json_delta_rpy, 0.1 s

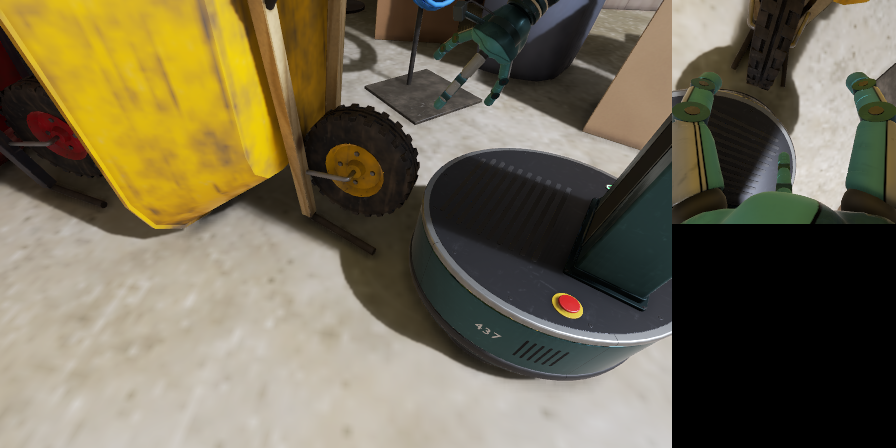R 280 -25 450, 45 0 -89, 6 -100 3, 148, tips 0 -84 153, 73 42 153, -73 42 153. Camera 54 650 758, 43 -52 -74, -78 -63 -1

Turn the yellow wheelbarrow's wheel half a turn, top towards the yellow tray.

{"arm": {"position": {"x": 9.8, "y": -11.6, "z": -8.4}, "rotation": {"roll": -0.6, "pitch": 1.0, "yaw": 4.1}}}
